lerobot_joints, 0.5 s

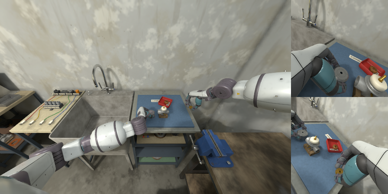R joints 123 50 -125 103 -96 30 -160, 734 -189 159, 0 1 -100, 79 61 0, 17, tips 22 40 153, 34 76 154, 9 79 154. L joints 43 40 -54 117 -9 -71 133, 697 102 54, 59 -50 -63, -64 -77 0, 29, tips 21 -23 153, 22 -92 155, 9 -54 87. Torso joints 527. Camera 163 20 655, 76 18 -62, 23 -97 0
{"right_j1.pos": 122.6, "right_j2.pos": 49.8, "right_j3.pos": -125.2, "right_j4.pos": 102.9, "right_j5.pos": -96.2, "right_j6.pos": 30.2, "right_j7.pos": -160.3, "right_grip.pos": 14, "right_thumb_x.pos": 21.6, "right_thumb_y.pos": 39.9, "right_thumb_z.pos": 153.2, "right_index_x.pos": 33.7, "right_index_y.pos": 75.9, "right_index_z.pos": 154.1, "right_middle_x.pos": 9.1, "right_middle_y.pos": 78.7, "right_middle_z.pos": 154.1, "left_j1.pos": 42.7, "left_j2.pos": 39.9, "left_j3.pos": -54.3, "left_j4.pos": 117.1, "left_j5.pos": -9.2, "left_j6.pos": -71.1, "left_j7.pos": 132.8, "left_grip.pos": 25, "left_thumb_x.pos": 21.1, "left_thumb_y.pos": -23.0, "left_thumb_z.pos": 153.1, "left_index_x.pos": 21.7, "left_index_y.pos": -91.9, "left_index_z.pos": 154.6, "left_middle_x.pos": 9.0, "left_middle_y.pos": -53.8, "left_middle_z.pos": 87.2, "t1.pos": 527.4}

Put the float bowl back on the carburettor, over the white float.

{"right_j1.pos": 122.7, "right_j2.pos": 49.9, "right_j3.pos": -125.1, "right_j4.pos": 103.0, "right_j5.pos": -96.3, "right_j6.pos": 30.2, "right_j7.pos": -160.3, "right_grip.pos": 2, "right_thumb_x.pos": 22.5, "right_thumb_y.pos": 49.6, "right_thumb_z.pos": 150.2, "right_index_x.pos": 33.3, "right_index_y.pos": 73.0, "right_index_z.pos": 153.0, "right_middle_x.pos": 8.4, "right_middle_y.pos": 72.9, "right_middle_z.pos": 152.2, "left_j1.pos": 49.3, "left_j2.pos": 39.7, "left_j3.pos": -53.4, "left_j4.pos": 121.0, "left_j5.pos": -0.7, "left_j6.pos": -74.3, "left_j7.pos": 126.9, "left_grip.pos": 12, "left_thumb_x.pos": 22.4, "left_thumb_y.pos": -40.8, "left_thumb_z.pos": 150.3, "left_index_x.pos": 23.6, "left_index_y.pos": -74.3, "left_index_z.pos": 151.7, "left_middle_x.pos": 9.0, "left_middle_y.pos": -53.7, "left_middle_z.pos": 80.0, "t1.pos": 527.0}
